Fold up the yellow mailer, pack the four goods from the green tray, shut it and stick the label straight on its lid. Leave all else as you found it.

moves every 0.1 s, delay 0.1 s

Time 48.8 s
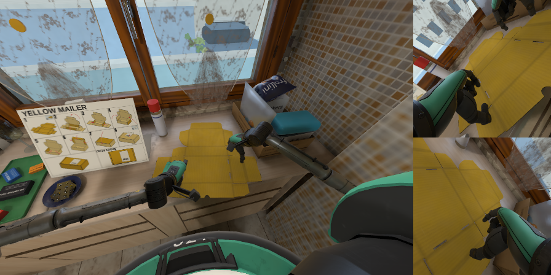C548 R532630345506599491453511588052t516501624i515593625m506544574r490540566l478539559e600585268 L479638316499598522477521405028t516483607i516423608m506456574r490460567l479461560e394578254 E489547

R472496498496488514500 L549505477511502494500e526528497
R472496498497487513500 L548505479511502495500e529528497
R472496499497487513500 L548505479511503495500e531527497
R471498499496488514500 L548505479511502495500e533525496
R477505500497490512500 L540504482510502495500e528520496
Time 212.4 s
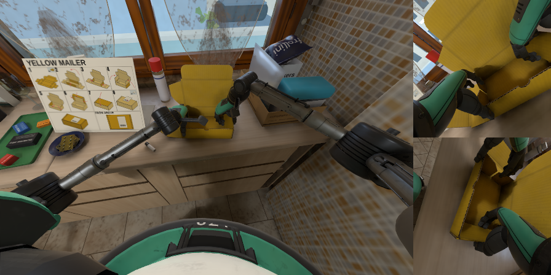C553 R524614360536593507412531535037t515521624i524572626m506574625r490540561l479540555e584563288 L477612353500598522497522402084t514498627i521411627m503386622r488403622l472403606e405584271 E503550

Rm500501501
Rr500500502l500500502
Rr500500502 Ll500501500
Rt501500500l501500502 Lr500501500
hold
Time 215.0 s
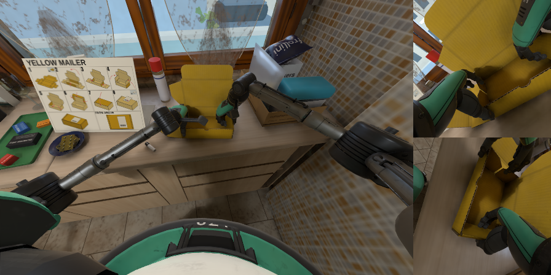C553 R526615360541591507413536535023t515532622i523567624m506573625r490543557l479542552e584563289 L477612353500598522497522402085t515499626i521410627m504387622r488404622l472404606e406584271 E503550

Rt505528488i498483494m499476489
hold
hold
hold
hold
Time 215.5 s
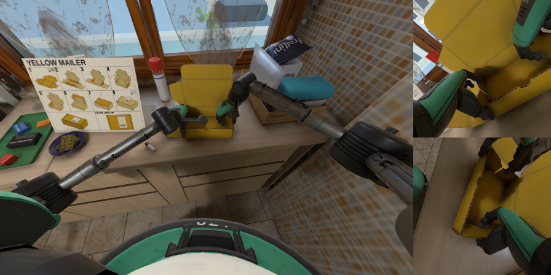C553 R526615360541591507413536535020t514533622i522565624m506571625r490543556l479542551e584563289 L477612353500598522497522402085t515499626i521410627m504387622r488404622l472404606e406584271 E503550

R501501501500501502500
R502500501500501505500
R502500501500501507500
R503499502500501507500
R502499502501501505500t507531486i499482494m500474488l500500499
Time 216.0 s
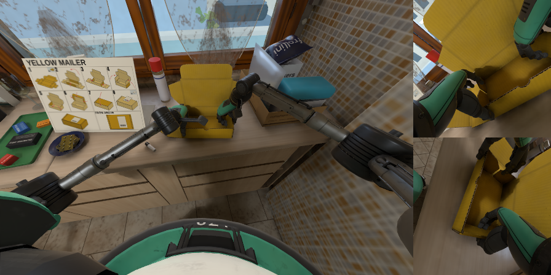C553 R526615360534594506411529535018t514533622i522564623m505570625r490543556l479542551e586564287 L477612353500598522497522402085t515499626i521410627m504387622r488404622l472404606e406584271 E503550

hold
hold
Rt507533485i497483494m496475487
hold
hold
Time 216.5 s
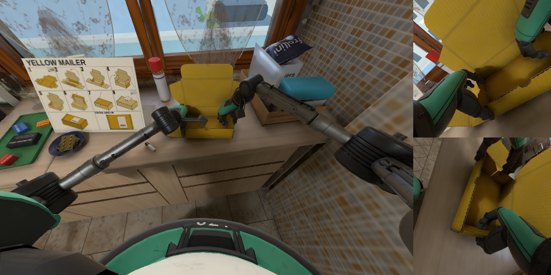C553 R527615360531595507410527535016t512533622i523560623m503568626r490543555l478542550e587564286 L477612353500598522497522402085t515499626i521410627m504386622r488404622l472404606e406584271 E503550

Rt513535484i498488496m504477488 Li500495500r500495500l500496499
hold
Rm505475486r500500501
R500500502501501503500
R500501502501501506500e507500496
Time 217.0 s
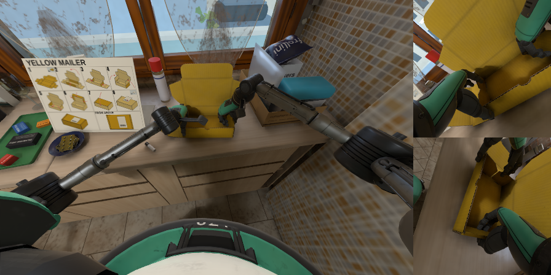C553 R527615360531595506410527535015t511533622i523559623m502567626r490544555l478542550e587564286 L476612353500598521497521402087t515498626i521406627m504385622r488399622l472400605e406584271 E503550

R500502501501501508500
R500501501501501510500 Li500505499r500505500l500504502
R500500501501502509500
Rt514537482m503476485 Li500503500
Lt500499500i500501500r500502500
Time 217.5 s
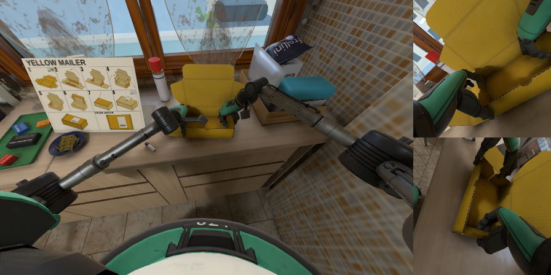C553 R526616360521597507408518535017t511531623i523559623m502567627r490544555l478542550e590565284 L477612353500598521497521402085t515498626i521410626m504385622r488404622l472403606e406584271 E503550

R500499502501501503500 Li500496501r500495500l500496498
Li500495500
Li500501500m499512504r500502500l500501501
hold
hold
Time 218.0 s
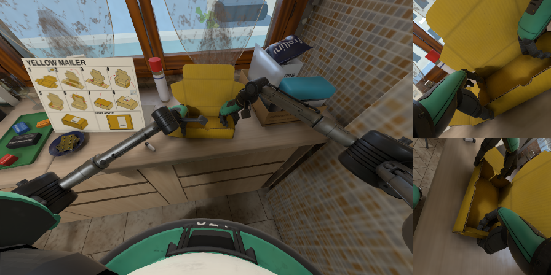C553 R526616359521598505408518534016t511531623i523558623m501567627r490544555l478542550e589565284 L477612353500598521497521402086t515498626i521408626m505385622r488402622l472402606e406584271 E503550

Li500496500r500495500l500496498
R499499503502502502500t515538481m504475484
R499499503502502497500 Lt500501500i500495500
R497500502502502490500 Lt500499500i500499500
R496501501501501486500
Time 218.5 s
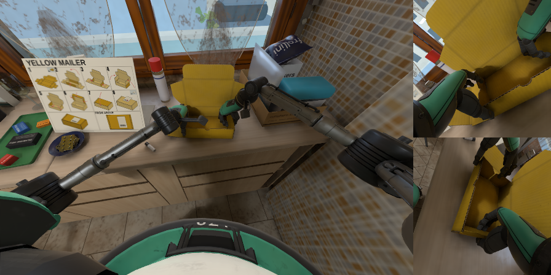C553 R527616360526596506409522535012t515533623i523557623m509562624r490544555l478542550e587564286 L476612353500598521497521402088t515498626i521405626m504385623r488399622l472401605e405584271 E503550

R495503501499501484500t509535482m495482489
R496503502499501485500 Li500506499r500506500l500503501
R496504502499501486500t509533484 Li500500501r499500500l500498499
R498504501500501490500 Li500499500r500499500
Lt500510498i500491499m501513503
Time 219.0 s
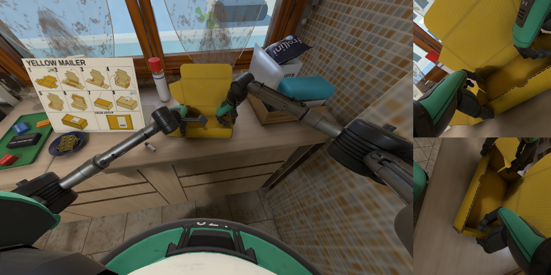C553 R526616360545589506415541534009t515536622i522556623m506563622r490543556l478542550e582561290 L476612353500598521497521402086t515496626i521407627m503384622r487401622l473403606e405584272 E503550

Lm501515503
Lm501518504
Lm501520504
Lm502523504
R499503501500503494500 Lm502525504
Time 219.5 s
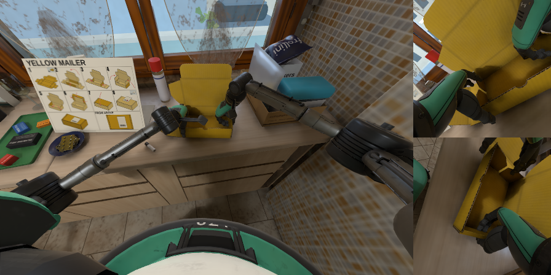C553 R526616360545589506415541533009t516536622i522556623m506563622r490543556l478542550e582561290 L476612354500598521497521402096t515506624i521400625m503384622r488399622l472399604e405584272 E503550

Lm502527503
Lm501529502
R499504502500503498500 Lm500529502
R501504502501505503500t508530486 Lm500518501
R502502501501505509500t503529486i498487495m500487494 Lm499498501
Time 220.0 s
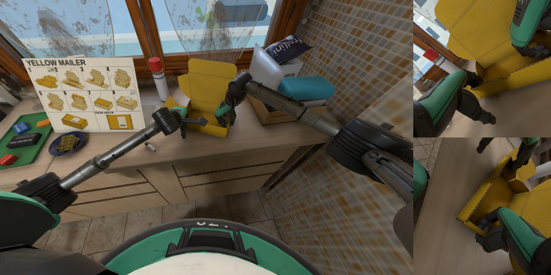C553 R526616360544590506415540535006t520537622i522558623m505558620r490543556l478542550e583562289 L476614353500598519497519402085t515506624i521400625m505413625r487399622l472399604e406584271 E503550

R503503499501504511500
R503503499t504532484i498485494m501484493 Lm499493500
R502504500500501502500 Lm499493500r500501500
Lm499492500r500502500
Rt505533483 Lm499490499r501503500
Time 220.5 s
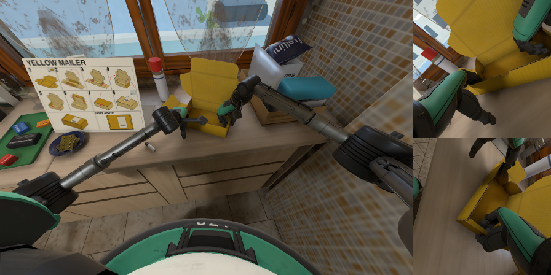C553 R526616360532594506412528538005t518537622i521556623m500557621r490543556l478542550e586564286 L476614353500598518497518402088t515507624i521400625m504406626r487397621l472399604e406584271 E503550

R500500501500500500500 Lm500491498
Lm500493498r501504500
Rt503533483 Lm500495499r502504500
Lm499497500
Lm499498500r502504501
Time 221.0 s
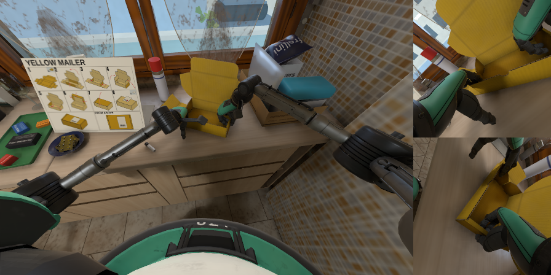C553 R526616360532594507411527537005t517537622i521556623m501557621r490543556l478542550e586564286 L476614353500598518497518402093t515506624i521400625m504397625r486398621l472399604e406584271 E503550

Lm499500500
Rt502533483m504484491 Lr503504501
R501501499501501502500 Lm499501500
R501500499502501507500 Lm499501500r503505501
R501500499503501510500t501533483m498487494 Lm499501500
